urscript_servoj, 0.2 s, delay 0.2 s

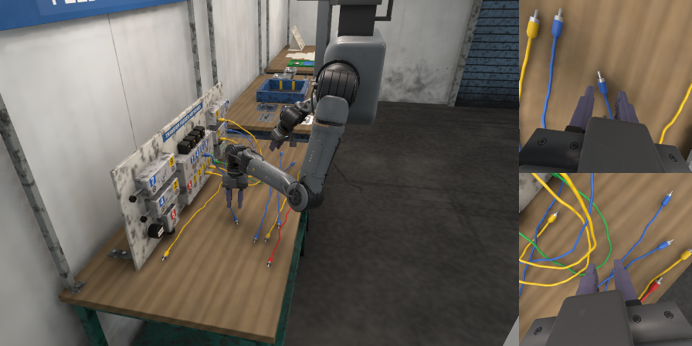R joints 11 48 -64 137 -1 -106 108, 302 -207 171, 40 -33 -86, -63 -78 1, 26. L joints 7 15 -37 101 6 -109 123, 395 165 81, -1 31 -95, 100 6 0, 33. Torso joints 594. Base. Camera 32 1247 871, 20 -85 -49, -97 -22 -2
servoj([0.1861, 0.8409, -1.1113, 2.3882, -0.0187, -1.8457, 1.8784]) # right
rq_move(184) # right
servoj([0.1280, 0.2596, -0.6526, 1.7625, 0.1116, -1.9084, 2.1408]) # left
rq_move(165) # left
set_torso([0.594])
set_base([0.000, 0.000, 0.0000])

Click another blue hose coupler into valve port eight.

servoj([0.1709, 0.8401, -1.1187, 2.3533, -0.0104, -1.8023, 1.8959]) # right
servoj([0.1221, 0.2491, -0.6553, 1.6969, 0.1264, -1.8580, 2.1524]) # left
set_base([0.000, 0.000, 0.0001])
